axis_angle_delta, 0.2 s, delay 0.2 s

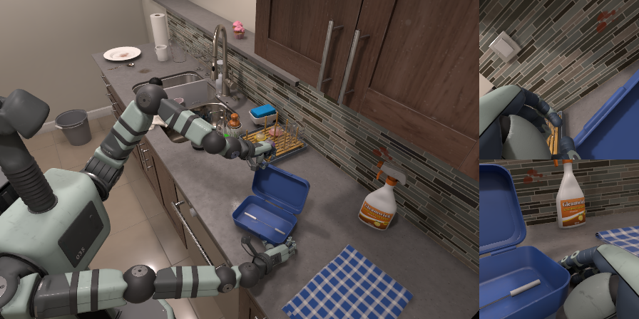R 659 218 24, -12 85 -52, 96 23 15, 79, tips 12 -6 104, 18 85 105, 3 85 105, -10 86 102. L 592 411 200, 34 19 -92, -49 -80 -34, 7, tips 14 -25 90, 15 -53 91, 6 -36 62, -9 -34 55. Camera 656 -388 899, -16 74 -65, 98 22 1

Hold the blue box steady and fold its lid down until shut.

right position: 0.0 0.0 0.0; gripper: 7.9; thumb: 0.0 0.0 0.0; index: 0.0 0.0 0.0; middle: 0.0 0.0 0.0; ring: 0.0 0.0 0.0
left position: 0.2 -0.2 0.1; gripper: 0.7; thumb: 0.0 0.0 0.0; index: 0.0 0.1 0.0; middle: 0.0 0.0 0.0; ring: 0.0 0.0 0.0
